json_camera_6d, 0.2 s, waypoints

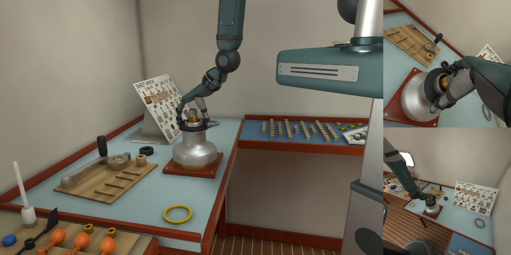R 5 -17 883, 2 95 31, -88 -13 45, 96, tips 15 -11 123, 22 100 125, 4 102 126. Base. Camera 408, -4 -95 -30
{"arm": {"position": [0.005, -0.017, 0.883], "rotation": [-0.469, 0.280, -0.838, -0.883, -0.131, 0.451], "gripper": 0.096, "thumb": [0.015, -0.011, 0.123], "index": [0.022, 0.100, 0.125], "middle": [0.004, 0.102, 0.126]}, "base": [0.000, 0.000, 0.000]}

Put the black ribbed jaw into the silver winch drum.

{"arm": {"position": [0.006, -0.016, 0.883], "rotation": [-0.469, 0.280, -0.838, -0.883, -0.131, 0.451], "gripper": 0.083, "thumb": [0.015, -0.002, 0.126], "index": [0.022, 0.090, 0.127], "middle": [0.004, 0.101, 0.126]}, "base": [0.000, 0.000, 0.000]}
